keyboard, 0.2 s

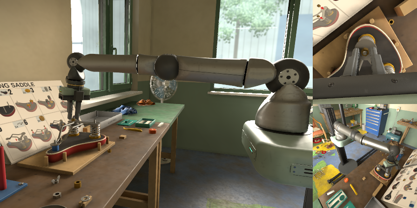R -340 184 820, -11 99 3, 70 6 72, 19. Base. Camera 313, 0 15 99, 100 -3 0

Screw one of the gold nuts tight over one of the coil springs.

> d1 f1 i1 q8
